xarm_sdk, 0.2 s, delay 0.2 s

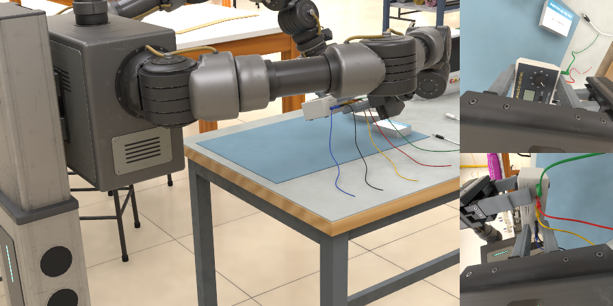R 587 -124 114, -36 84 -39, 31 -29 -91, 20. L 623 -53 110, 30 -29 -91, 12 -93 34, 70. Base. Camera -461 -1241 561, 51 79 -34, 83 -56 -5
right.set_servo_cartesian([586.8, -124.2, 113.5, -113.5, -8.8, 27.1])
right.set_gripper_position(156)
left.set_servo_cartesian([622.7, -53.0, 110.1, 159.3, -14.2, 12.8])
left.set_gripper_position(538)
base.move(0.0, 0.0, 0.0)

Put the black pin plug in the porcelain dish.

right.set_servo_cartesian([584.3, -117.3, 110.3, -113.5, -8.8, 27.1])
left.set_servo_cartesian([622.3, -52.9, 111.1, 159.2, -14.1, 12.8])
left.set_gripper_position(462)
base.move(-0.1, 0.0, 0.0)
